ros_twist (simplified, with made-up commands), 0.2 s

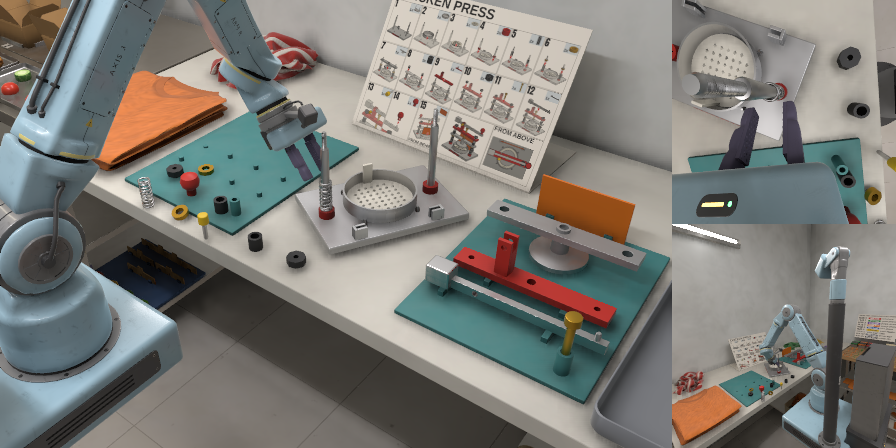R 502 -85 953, 0 -58 -81, -100 0 1, 30. Base. Camera -251 -755 1580, 63 51 -59, 62 -78 -2

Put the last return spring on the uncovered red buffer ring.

twist: {linear: {x: -0.011, y: 0.094, z: 0.130}, angular: {x: 0.00, y: 0.00, z: 0.00}}
gripper: {position: 0.030}
cmd_vel: {linear: {x: 0.000, y: 0.000}, angular: {z: 0.00}}
